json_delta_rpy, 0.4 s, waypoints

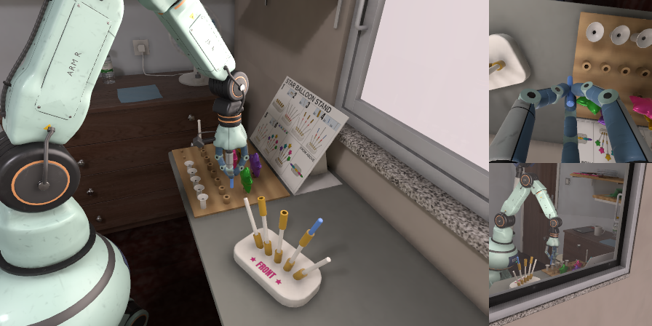R 393 -86 145, -3 -7 -100, 81 58 -6, 5, tips 0 -10 146, 9 5 146, -10 6 146. Base. Camera -148 -546 652, 66 51 -56, 62 -78 3

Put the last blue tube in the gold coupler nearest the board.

{"arm": {"position": {"x": -58.6, "y": -111.4, "z": 107.2}, "rotation": {"roll": -9.3, "pitch": 6.0, "yaw": 13.0}, "grip": 0.00, "thumb": {"thumb_x": 0.0, "thumb_y": 7.4, "thumb_z": -3.6}, "index": {"index_x": -10.5, "index_y": -5.6, "index_z": -6.3}, "middle": {"middle_x": 10.4, "middle_y": -5.8, "middle_z": -6.4}}, "base": {"forward": -0.1, "left": 0.0, "turn_left": 0.0}}
